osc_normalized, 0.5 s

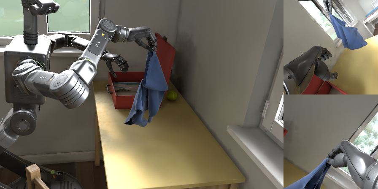R 536 -210 494, 66 11 -74, 73 12 67, 0, tips 14 39 125, 22 49 125, 3 48 126, -12 47 122, -28 48 110. L 456 121 247, 45 -43 -78, -48 62 -62, 62, tips 15 -8 124, 21 -85 125, 4 -85 125, -13 -85 121, -28 -88 110. Base. Camera 225 -1331 818, 22 88 -43, 97 -21 8

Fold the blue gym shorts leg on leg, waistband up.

[0.020, 0.034, 0.025, -0.007, 0.002, -0.098, 1.00, 0.000, 0.000, 0.000, 0.000, 0.000, 0.000, 0.000, 0.000, 0.000, 0.000, 0.000, 0.000, 0.000, 0.000, 0.000, -0.024, -0.146, -0.049, 0.262, -0.067, -0.016, -0.36, 0.000, 0.008, 0.000, 0.000, -0.007, 0.000, 0.002, -0.007, 0.000, 0.000, -0.006, 0.000, 0.002, -0.007, 0.000, 0.000, 0.000, 0.000]
